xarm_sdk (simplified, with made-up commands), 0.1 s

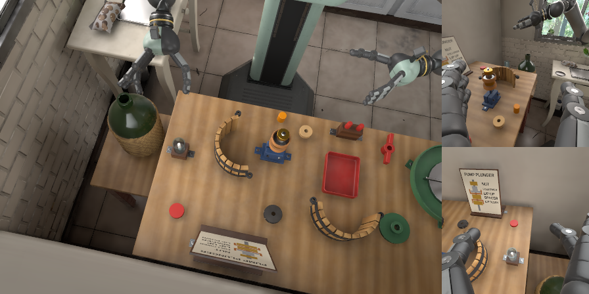R 538 -340 320, 90 18 -41, 20 -98 2, 100, tips 0 -61 145, 23 98 133, 0 57 147, -23 98 133. L 364 184 281, 33 -94 -7, -94 -33 -3, 126, tips 0 76 145, 23 -74 147, 0 -74 147, -23 -74 147. Camera 950 -136 1089, -34 -3 -94, -19 98 3
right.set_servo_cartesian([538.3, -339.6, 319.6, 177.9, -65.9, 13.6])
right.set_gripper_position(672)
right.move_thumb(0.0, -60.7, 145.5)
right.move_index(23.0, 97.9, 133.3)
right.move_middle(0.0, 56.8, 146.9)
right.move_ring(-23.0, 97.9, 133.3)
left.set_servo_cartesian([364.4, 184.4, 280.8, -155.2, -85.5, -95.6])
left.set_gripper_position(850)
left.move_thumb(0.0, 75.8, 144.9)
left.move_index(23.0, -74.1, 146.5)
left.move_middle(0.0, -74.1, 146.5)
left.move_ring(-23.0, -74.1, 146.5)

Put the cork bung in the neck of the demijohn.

right.set_servo_cartesian([551.3, -296.0, 290.9, 177.6, -61.3, 18.3])
right.set_gripper_position(570)
right.move_thumb(0.0, -54.7, 145.5)
right.move_index(23.0, 102.2, 129.1)
right.move_middle(0.0, 45.7, 146.9)
right.move_ring(-23.0, 102.2, 129.1)
left.set_servo_cartesian([364.4, 184.4, 281.1, -153.8, -85.5, -97.0])
